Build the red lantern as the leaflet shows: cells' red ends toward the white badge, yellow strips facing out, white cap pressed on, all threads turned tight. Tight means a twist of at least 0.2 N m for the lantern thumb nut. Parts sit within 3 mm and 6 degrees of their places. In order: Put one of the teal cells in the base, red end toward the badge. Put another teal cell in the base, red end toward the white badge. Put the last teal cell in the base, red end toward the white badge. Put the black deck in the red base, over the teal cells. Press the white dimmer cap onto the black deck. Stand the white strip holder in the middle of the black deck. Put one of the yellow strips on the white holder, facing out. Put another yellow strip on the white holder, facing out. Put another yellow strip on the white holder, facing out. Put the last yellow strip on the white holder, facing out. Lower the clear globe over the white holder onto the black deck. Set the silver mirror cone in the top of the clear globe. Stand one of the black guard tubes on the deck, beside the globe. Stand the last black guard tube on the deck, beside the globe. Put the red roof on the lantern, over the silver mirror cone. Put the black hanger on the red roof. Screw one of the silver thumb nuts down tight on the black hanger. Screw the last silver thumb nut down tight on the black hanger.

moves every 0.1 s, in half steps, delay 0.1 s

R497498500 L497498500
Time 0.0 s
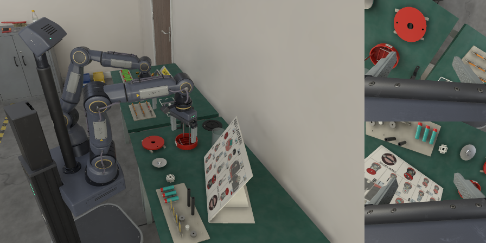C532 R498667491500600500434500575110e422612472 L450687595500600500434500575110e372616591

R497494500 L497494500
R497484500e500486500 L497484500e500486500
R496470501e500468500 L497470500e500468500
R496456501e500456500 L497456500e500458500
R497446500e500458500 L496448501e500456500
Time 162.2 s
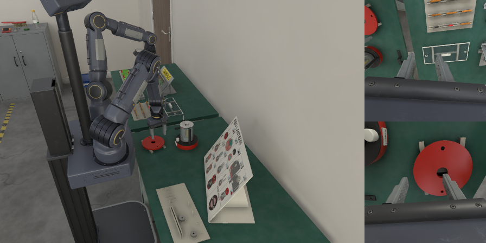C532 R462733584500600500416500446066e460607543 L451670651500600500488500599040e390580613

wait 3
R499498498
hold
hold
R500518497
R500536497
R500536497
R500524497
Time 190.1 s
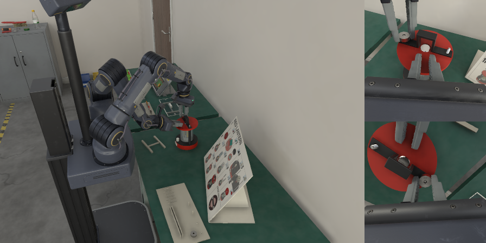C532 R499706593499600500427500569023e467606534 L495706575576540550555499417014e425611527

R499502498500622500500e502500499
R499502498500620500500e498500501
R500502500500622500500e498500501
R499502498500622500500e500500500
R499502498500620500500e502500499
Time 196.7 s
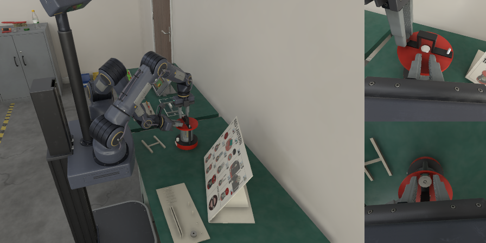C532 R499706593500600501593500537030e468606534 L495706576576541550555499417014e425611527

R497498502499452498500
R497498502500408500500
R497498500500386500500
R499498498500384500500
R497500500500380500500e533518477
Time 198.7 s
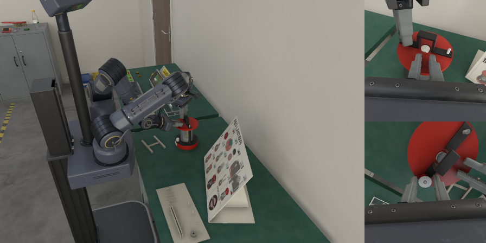C532 R499706593500600499457499410030e489623520 L495706576576541550555499417014e425611528

hold
R497500500500500500492
hold
R497500500500508500492
R497500500500548500500e497496502
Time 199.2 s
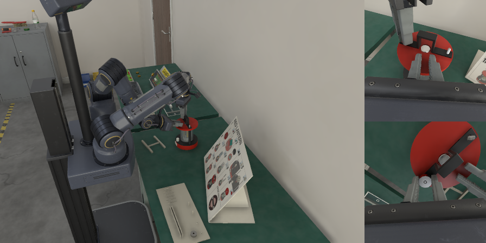C532 R499706593500600499461499408023e490623519 L495706576576541550555499417014e425611528

R497500500500592500500
R497500500500612500500
R498500501500616500500
R498500501499620498500e486482511
R498500501499620498500
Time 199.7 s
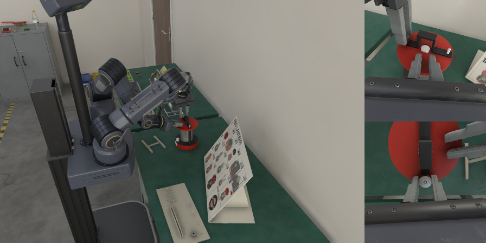C532 R499706593500600500404499473023e487619521 L495706576576541550555499417014e425611528

R498500501500616500500
R498500501500616500500
R498500501500618500500
R500500500500618500500
R500500500500618500500e480486513
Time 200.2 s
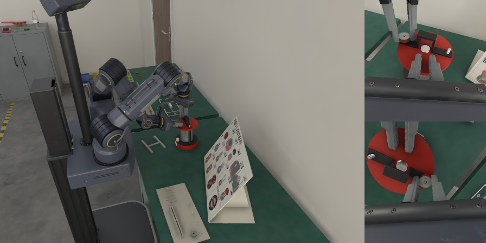C532 R498706593499600500431500573023e481613525 L495706576576541550555499417014e425611527

R500500500500616500500
R500500500500616500500
R500500500500616500500
R500500500500616500500
R500500500500616500500
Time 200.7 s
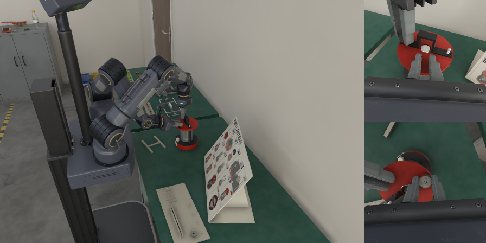C532 R498706593499600501532499595023e475609529 L495706576576541550555499417014e425611528

R499500498497618500500e473488521
R499500498497610500500
R499500498500572500500
R499500498500526500500
hold
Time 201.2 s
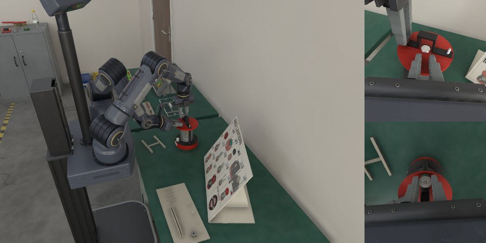C532 R499706593500600501593500537023e468606534 L495706576576541550555499417014e425611527

hold
R499500498499498498510
R499500498499498498507
R499500498500500500500
hold
R498498501
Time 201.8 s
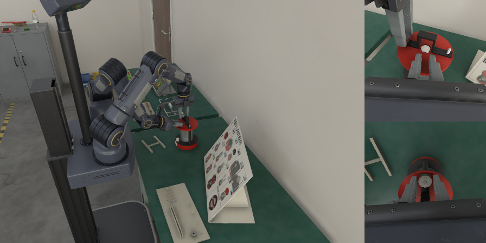C532 R499706593500600501593500537030e468606534 L495706576576541550555499417014e425611527

hold
R497498502500492500500
R497500500500452500500
R499500498500408500500
R499498498500386500500
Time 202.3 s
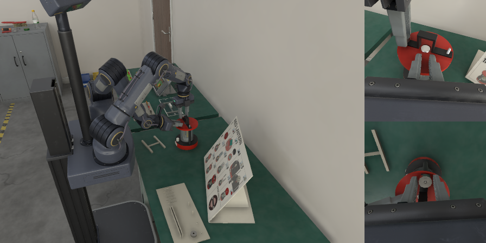C532 R499706593500600501581500559030e469606533 L495706576576541550555499417014e425611527

R498498501500384500500
R498500501500382500500e531518478
R498500501500382500500
R499498498500384500500
R499498498500380500500
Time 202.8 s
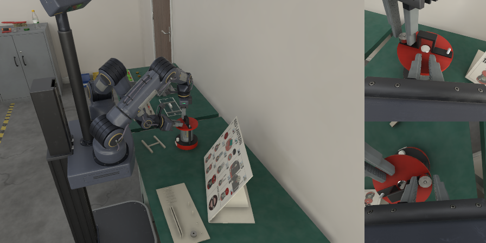C532 R499706593499600500487500599030e477610528 L495706576576541550555499417014e425611527

R497500500500380500500e528522481
R498500501500382500500
R498500501500384500500
R498498501500382500500
R497498500500384500500
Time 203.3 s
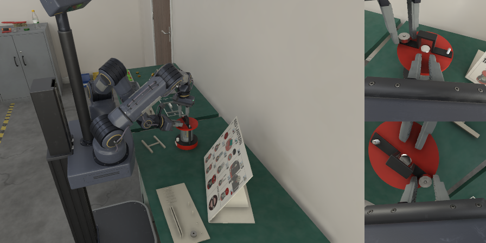C532 R499706593499600499406500533030e483615524 L495706576576541550555499417014e425611527

R499500498500384500500
R497500500500382500500e522526486
R498500501500382500500
R500500500500382500500
R498498501500388500492
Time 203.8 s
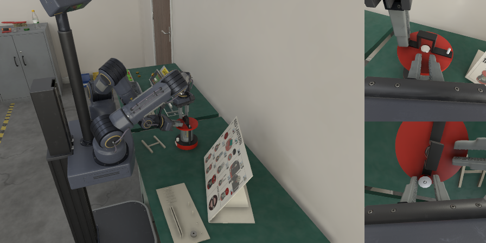C532 R499706593500600499435499424030e489622520 L495706576576541550555499417014e425611527

R497498500500432500500
R497500500500474500500
R498500501
R498500501500500500492
hold
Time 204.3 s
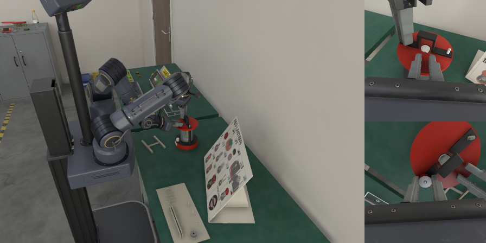C532 R499706593500600499461499408023e490623519 L495706576576541550555499417014e425611527

R497500500500508500492
R497500500500548500500
R497500500500592500500e491488505
R497500500500612500500
R497500500500616500500
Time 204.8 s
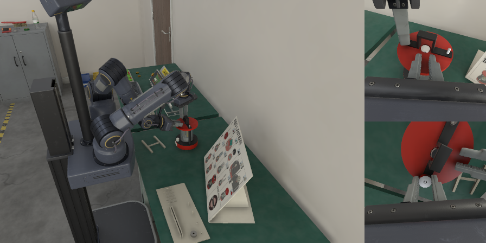C532 R499706593500600499425499434023e489622520 L495706576576541550555499417014e425611527

R498500501500618500500
R498500501500620500500e484482512
R498500501500618500500
R498500501500618500500
R498500501500616500500
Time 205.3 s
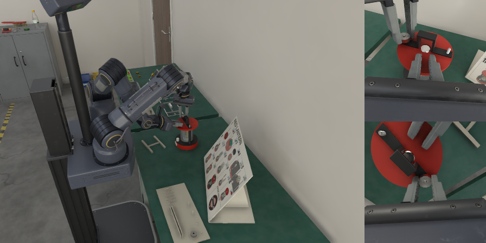C532 R499706593499600500407499537023e484616523 L495706576576541550555499417014e425611527

R498500501500618500500
R500500500500616500500e480486513
R500500500500620500500
R500500500498616501500
R500500500498618501500
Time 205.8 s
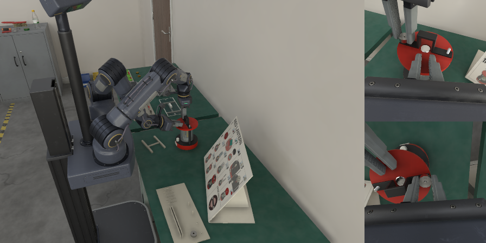C532 R499706593499600501500499600023e476610528 L495706576576541550555499417014e425611528

R500500500499618498500
R499500498499620498500e475486520
R499500498499618498500
R499500498499608498500
R499500498499570498500 L496510498
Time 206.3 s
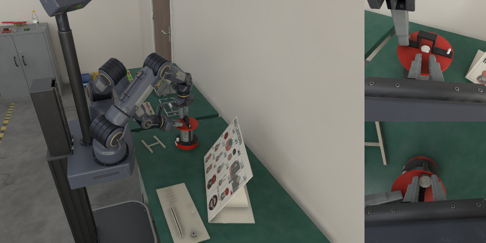C532 R499706593500600501583500556023e471607532 L495706576576541550555499417014e425611528

R499500498500526500500
hold
hold
R499500498500500500510
R499500498500500500507
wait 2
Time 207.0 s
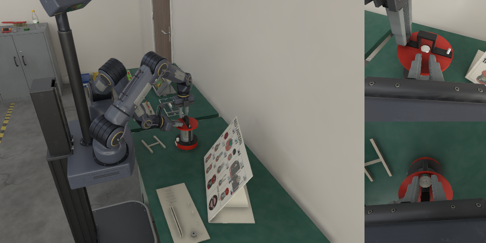C532 R499706593500600501593500537023e468606533 L495706576576541550555499417014e425611527

hold
R497498502
R497498502500472500500
R497498502499426498500
R499500498499396498500
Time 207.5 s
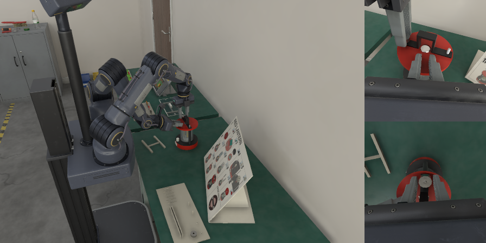C532 R499706593500600501586500550030e469606533 L495706576576541550555499417014e425611527

R499500498500384500500
R497498500500384500500e535518476
R497498500500384500500
R500498500500380500500
R500500500500382500500
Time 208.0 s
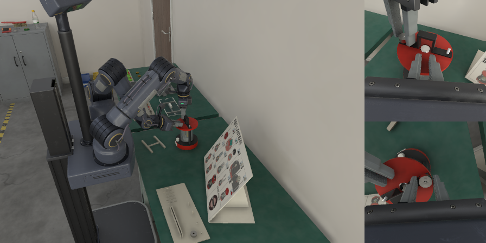C532 R499706593500600500498500600030e476610528 L495706576576541550555499417014e425611527

R498500501500380500500
R497500500500380500500
R498498501500382500500
R497498500500384500500e525524486
R498498501500382500500
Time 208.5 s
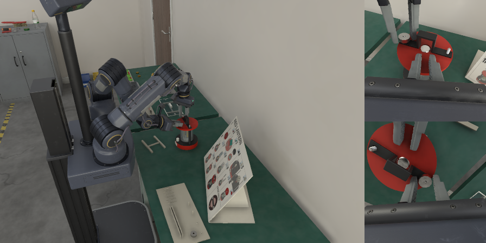C532 R499706593499600500410500543030e482615524 L495706576576541550555499417014e425611527

R499500498500382500500
R498500501500384500500
R498500501500382500500
R498500501500384500500e519524488
R499500498500380500500
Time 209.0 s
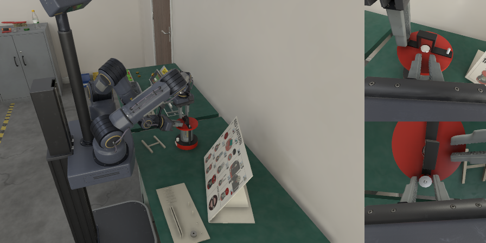C532 R499706593500600499420499440030e488620521 L495706576576541550555499417014e425611527

R497498500502408499492
R497498500502454499500
R498500501
hold
hold
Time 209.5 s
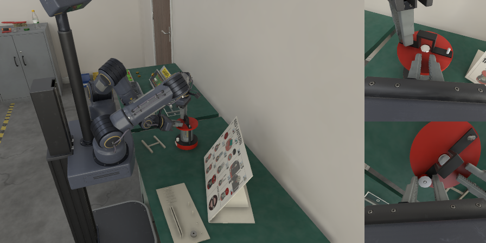C532 R499706593500600500461500408023e490624519 L495706576576541550555499417014e425611527

R497500500500500500492
hold
hold
R497500500500526500500
R497500500498572501500
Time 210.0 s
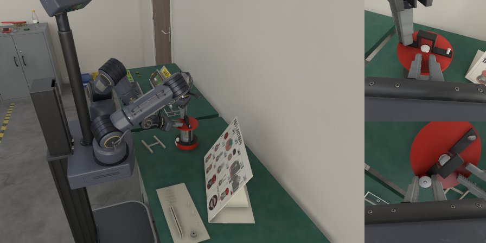C532 R499706593500600500454500411023e490623519 L495706576576541550555499417014e425611527

R497500500498604501500e489486509
R497500500500616500500
R497500500498618501500
R498500501498618501500
R498500501498620501500e484484512
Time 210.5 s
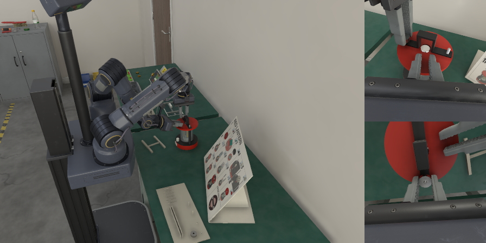C532 R499706593500600500401500483023e487619521 L495706576576541550555499417014e425611527

R498500501500616500500
R498500501500616500500
R498500501500618500500
R498500501500618500500
R500500500500618500500e481486515
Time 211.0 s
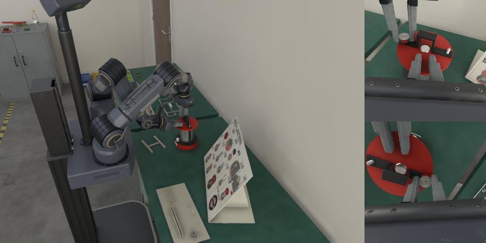C532 R499706593499600500439499579023e481613525 L495706576576541550555499417014e425611527

R500500500498618501500
R500500500498620501500
R500500500499620498500
R500500500499618498500
R499500498499620498500
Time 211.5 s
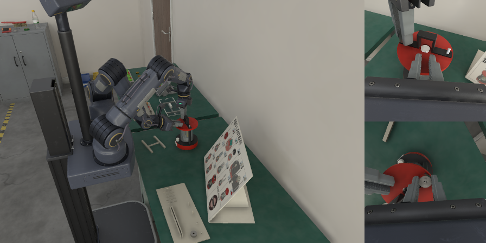C532 R499706593499600501542500591023e475609529 L495706576576541550555499417014e425611527

R499500498499618498500e473488518
R499500498500590500500
R499500498500546500500
hold
hold
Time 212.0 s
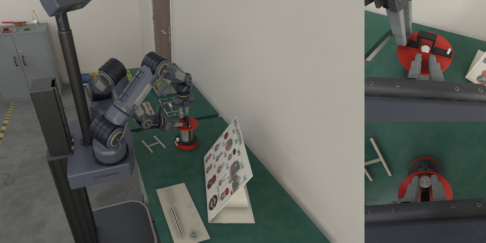C532 R499706593500600501593500538023e469606533 L495706576576541550555499417014e425611527

R499500498499500498510
R499500498499500498507
hold
hold
R498498501500500500500
hold
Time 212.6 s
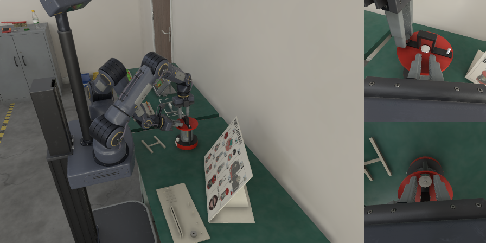C532 R499707593500600501593499538030e469606533 L495706576576541550555499417014e425611527

R498498501500492500500
R497500500500452500500
R497500500500410500500
R497498500500388500500
R498498501500384500500
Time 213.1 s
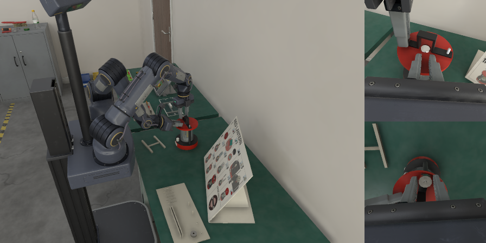C532 R499707593500600501575500566030e471607532 L495706576576541550555499417014e425611527

R497498500500384500500
R497500500500386500500
R500500500500386500500e531522481
R500500500500384500500
R500498500500384500500
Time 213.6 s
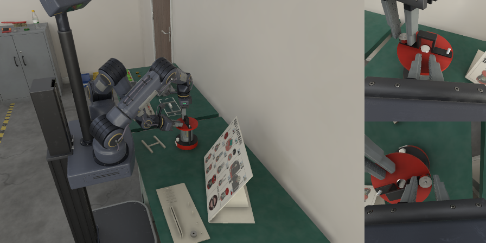C532 R498707593499600500478500598030e478611527 L495706576576541550555499417014e425611527

R497498500500382500500
R498500501500384500500
R497500500500386500500e523524487
R498500501500384500500
R497500500500384500500
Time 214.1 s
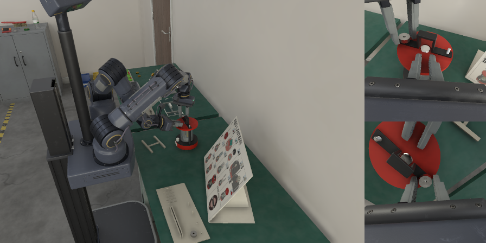C532 R499706593499600500404499527030e484616523 L495706576576541550555499417014e425611527

R498498501500386500500
R498498501500386500500
R500500500500384500500e519524488
R499500498502384499500
R499500498502386499500
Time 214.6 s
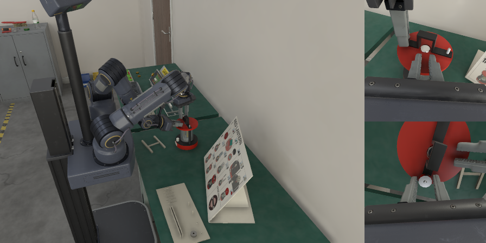C532 R499706593500600499430499428030e489622520 L495706576576541550555499417014e425611527

R497500500500384500500
R498500501500384500500e515526493
R498498501500392500492
R498500501500430500500
hold
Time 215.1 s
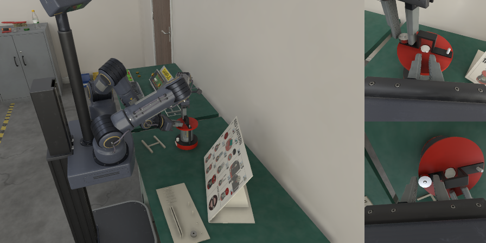C532 R499706593500600500527500404030e493628518 L495706576576541550555499417014e425611527

hold
R497498500500500500492
hold
R497498500500508500492
R497498500500548500500
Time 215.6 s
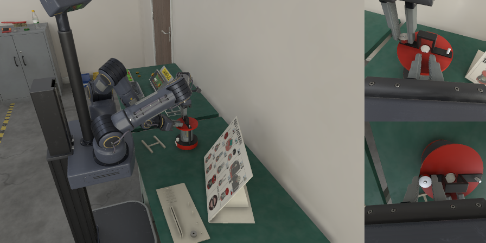C532 R499707593500600500538500407023e493628518 L495706576576541550555499417014e425611527

R497498500500590500500e492486503
R497498500500612500500
R497498500499614498500
R497498500499616498500e487482510
R497498500500614500500
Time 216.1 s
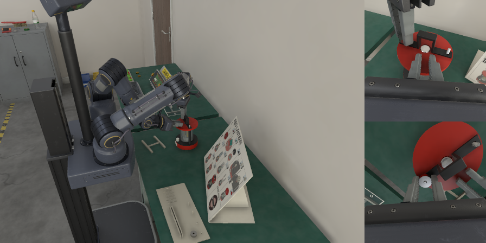C532 R499707593500600499453500412023e490623519 L495706576576541550555499417014e425611527

R497498500500616500500
R497498500500616500500
R498498501500616500500
R498498501500614500500
R498498501500616500500e484484512
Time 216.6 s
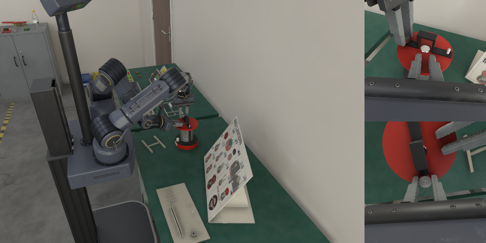C532 R499707593500600500401500488023e486618522 L495706576576541550555499417014e425611527

R498498501498616501500
R497498500500614500500
R497498500500614500500
R498500501500616500500
R498500501500616500500e478486514
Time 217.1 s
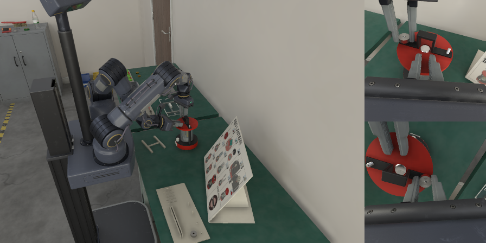C532 R499707593499600500450500587023e479612526 L495706576576541550555499417014e425611527

R497500500500618500500
R499500498500616500500
R499500498500614500500
R500500500500616500500
R497500500500616500500e475488520
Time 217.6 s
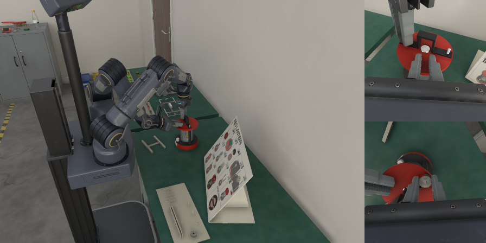C532 R499707593500600501543499590023e474608530 L495706576576541550555499417014e425611527

R497500500500606500500
R499498498498568501500
R499498498498528501500
hold
hold
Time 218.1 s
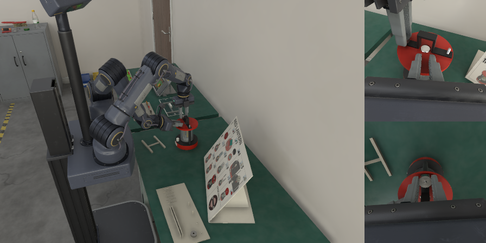C532 R499707593500600501593500537023e469606533 L495706576576541550555499417014e425611527

R497498500500500500510
R497498500500500500507
hold
hold
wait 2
R500500500500492500500
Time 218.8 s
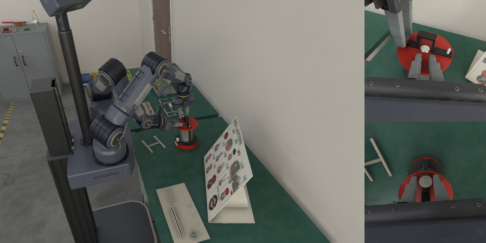C532 R498707593500600501593500537030e468606533 L495706576576541550555499417014e425611527

R500500500500452500500
R500500500499408498500
R498500501500386500500
R497498500500382500500e533516477
R499498498500380500500
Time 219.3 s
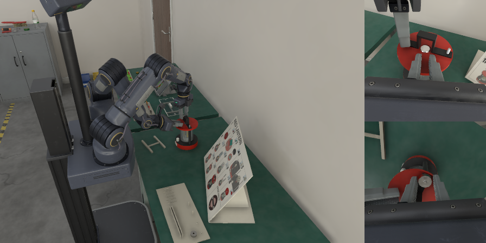C532 R499707593500600501559500581030e472608531 L495706576576541550555499417014e425611527

R499498498500382500500
R498500501500382500500
R498500501500384500500
R498500501500382500500e528524484
R497498500500382500500
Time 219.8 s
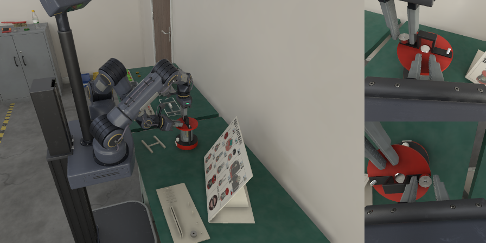C532 R499707593499600500455500589030e480612526 L495706576576541550555499417014e425611527

R499498498500382500500
R498500501500382500500
R498500501500382500500
R498500501500382500500e520524487
R499498498500384500500
